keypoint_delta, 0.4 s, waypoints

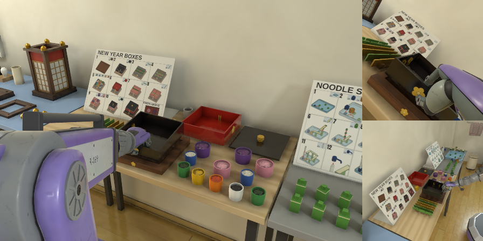R -153 558 883, 8 91 41, 27 -41 87, 3, tips 15 39 121, 20 60 122, 4 53 122, -12 54 119, -28 55 107. Base. Camera 619, 0 45 89, 100 0 0

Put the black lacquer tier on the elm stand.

R500504498504499497501504490t501519491i500494498m500496498r500500500l500499500 B500500500
